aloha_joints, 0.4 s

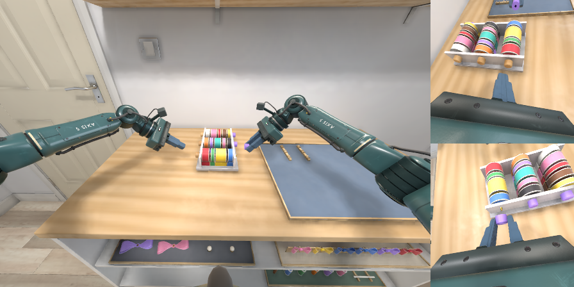R joints 79 32 -66 66 -72 82 121, 584 -118 875, 0 64 -77, 100 -1 0, 23. L joints 90 47 -91 79 -53 54 103, 586 148 872, 22 -71 -67, -95 -1 -30, 0. Torso joints 243. Base. Head 1 33. Camera 118 2 1191, 84 2 -55, 3 -100 0
[1.571, 0.816, -1.597, 1.385, -0.929, 0.947, 1.800, 0.00, 1.382, 0.567, -1.153, 1.146, -1.254, 1.423, 2.119, 0.21, 0.243, 0.000, 0.000, 0.000, 0.026, 0.580]

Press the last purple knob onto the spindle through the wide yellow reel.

[1.512, 0.777, -1.616, 1.387, -0.957, 0.875, 1.786, 0.00, 1.320, 0.555, -1.170, 1.150, -1.279, 1.359, 2.080, 0.00, 0.243, 0.000, 0.000, -0.001, 0.026, 0.580]
